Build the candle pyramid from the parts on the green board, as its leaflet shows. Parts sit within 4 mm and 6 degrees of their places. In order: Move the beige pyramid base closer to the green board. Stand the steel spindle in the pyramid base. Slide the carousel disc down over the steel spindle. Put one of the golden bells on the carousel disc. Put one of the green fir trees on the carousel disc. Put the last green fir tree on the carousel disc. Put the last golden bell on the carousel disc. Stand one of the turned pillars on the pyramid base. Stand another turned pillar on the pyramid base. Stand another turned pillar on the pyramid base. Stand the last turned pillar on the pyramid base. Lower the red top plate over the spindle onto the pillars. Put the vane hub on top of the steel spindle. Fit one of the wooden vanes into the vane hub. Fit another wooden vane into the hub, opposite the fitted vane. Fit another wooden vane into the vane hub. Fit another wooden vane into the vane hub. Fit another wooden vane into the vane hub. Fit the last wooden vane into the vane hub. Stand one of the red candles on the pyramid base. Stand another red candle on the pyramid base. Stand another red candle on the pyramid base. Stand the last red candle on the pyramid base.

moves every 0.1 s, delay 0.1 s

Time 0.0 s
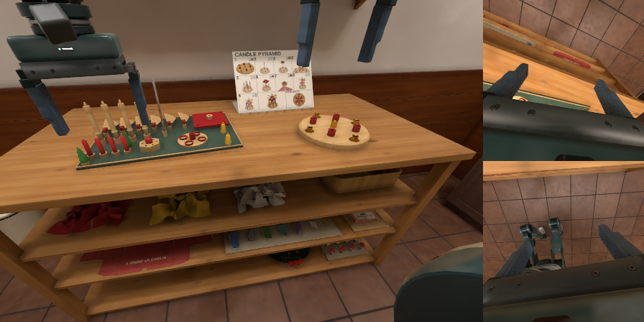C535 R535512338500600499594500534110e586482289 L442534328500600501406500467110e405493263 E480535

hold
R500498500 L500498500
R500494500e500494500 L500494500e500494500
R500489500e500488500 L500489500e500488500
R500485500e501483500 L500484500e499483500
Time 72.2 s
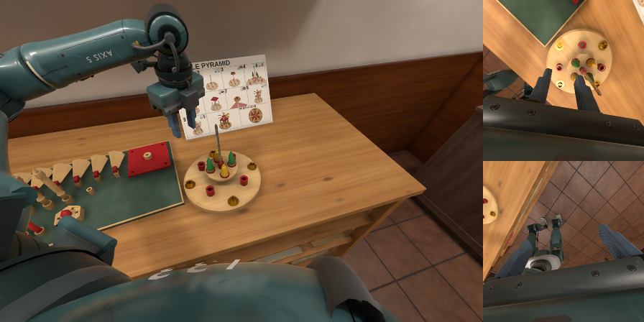C546 R598509287500600499592500462110e603478216 L460574351492599507559499581038e397535318 E523546

L439501493499498499500
L439500493498498499500
L439503494498498499500
L440508494499497499500
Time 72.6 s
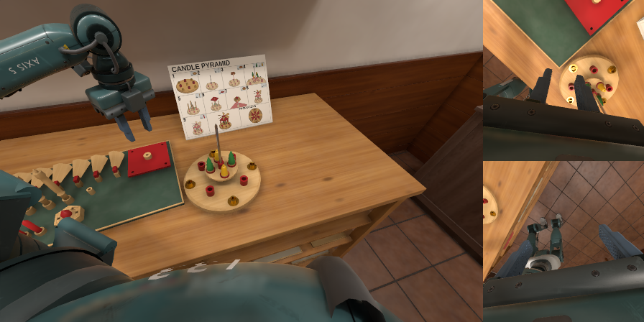C546 R598509287500600499592500462110e603478216 L433574348494600504556500583038e380537298 E523546

L442513494499497499500
L441516494499498499500
L442518494499498499500e490502465
L443518494499498499500e493503471
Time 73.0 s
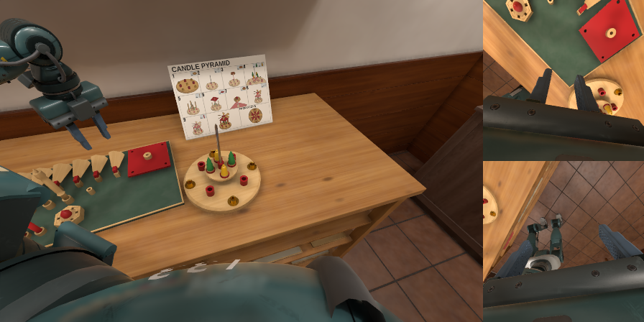C546 R598509287500600499592500462110e603478216 L406579345496600502553500585038e372537279 E523546

L442518494500498499500e495502475
L442518494500498499500e497500480
L443518494499497499500e498500487
L448517494499498499500e499500493
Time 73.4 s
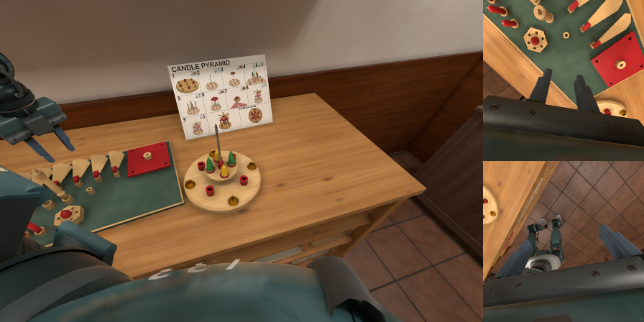C546 R598509287500600499593500462110e603478216 L380587342499600501550499587038e370538267 E523546

L457514496e499500497
L470509497500499500500
L483505499
hold
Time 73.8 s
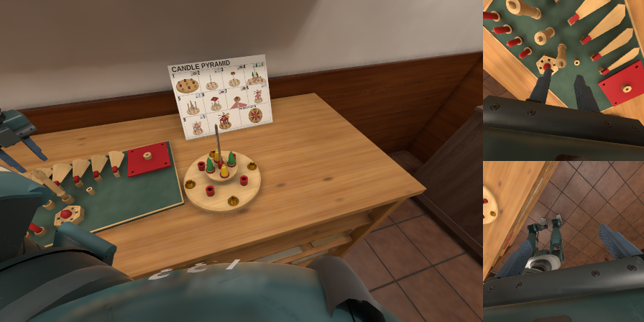C546 R598509287500600499592500462110e603478216 L360594340500600500547500588038e370538265 E523546

L500500501
hold
hold
hold
L500508500
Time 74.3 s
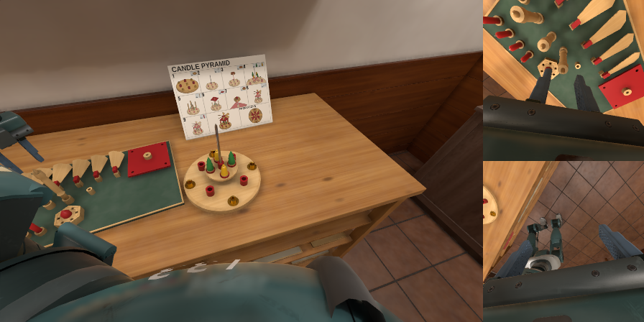C546 R598509287500600499592500462110e603478216 L359594340500600500547500588038e370538265 E523546

L499518500
L499524500
L500527500
L500524500
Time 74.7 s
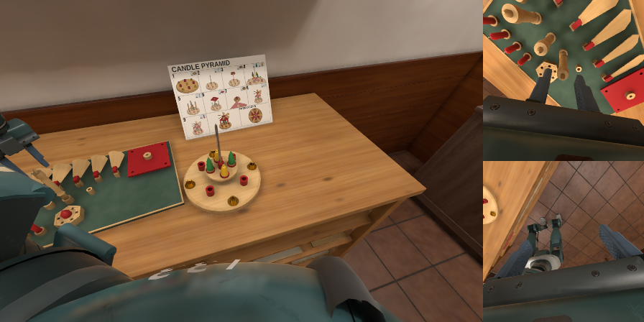C546 R598509287500600499592500462110e603478216 L359601340500600500547500588038e370538266 E523546

L500518500500499500500
L500510500
hold
hold
